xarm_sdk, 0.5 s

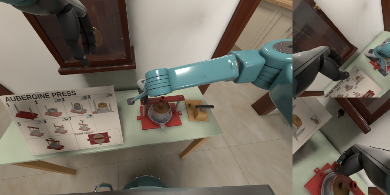R 473 -2 181, 1 0 -100, 96 27 1, 10, tips 15 32 125, 21 56 125, 4 57 125. L 398 125 452, 0 0 -100, -100 0 0, 32, tips 15 -23 125, 21 -70 126, 4 -70 125. Base. Head -2 52. Camera 148 -2 602, 62 -2 -79, -4 -100 0
right.set_servo_cartesian([472.9, -1.8, 181.3, 179.6, -0.1, 105.4])
right.set_gripper_position(85)
right.move_thumb(14.5, 31.9, 124.5)
right.move_index(21.2, 55.8, 125.1)
right.move_middle(3.7, 57.3, 124.9)
left.set_servo_cartesian([398.0, 124.7, 452.4, -179.8, 0.0, -90.2])
left.set_gripper_position(286)
left.move_thumb(15.4, -23.0, 124.6)
left.move_index(20.9, -70.3, 125.5)
left.move_middle(4.1, -70.4, 124.8)
base.move(0.0, 0.0, 0.0)
head.move(-2.0, 51.9)

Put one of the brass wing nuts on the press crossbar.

right.set_servo_cartesian([473.1, -1.8, 182.2, 179.9, -0.2, 105.3])
right.set_gripper_position(103)
right.move_thumb(14.5, 30.6, 124.6)
right.move_index(21.1, 57.3, 125.0)
right.move_middle(3.7, 58.7, 124.9)
left.set_servo_cartesian([398.2, 124.6, 452.2, -179.8, 0.0, -90.2])
left.set_gripper_position(285)
left.move_index(21.0, -70.6, 125.2)
left.move_middle(4.8, -70.3, 125.4)
base.move(0.0, 0.1, 0.0)
